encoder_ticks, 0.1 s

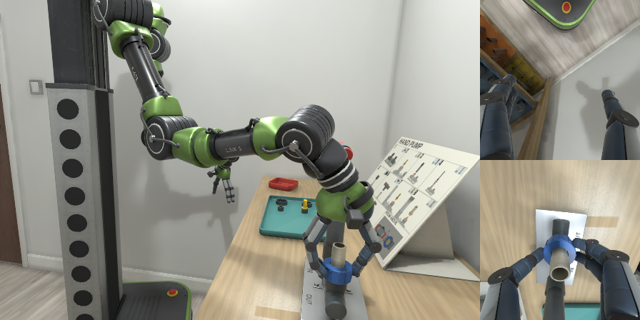R joints 46 28 75 23 -70 143, 528 -633 843, -1 0 -100, -98 19 1, 39, tips 0 -30 145, 12 27 146, -12 26 146. L joints -5 -6 93 -34 -109 -60, 379 251 688, 0 0 -100, -50 87 0, 126, tips 0 75 145, 12 -74 147, -12 -74 147. Torso joints 604. Camera 306 -1045 1103, 12 98 -18, 99 -11 3
2575,2361,2901,2309,1251,3673,39,0,-30,145,12,27,146,-12,26,146,1990,1975,3107,1664,809,1367,126,0,75,145,12,-74,147,-12,-74,147,604

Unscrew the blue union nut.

2606,2436,2779,2484,1057,3261,23,0,-8,137,12,11,142,-12,12,141,1990,1974,3107,1664,809,1367,126,0,75,145,12,-74,147,-12,-74,147,604
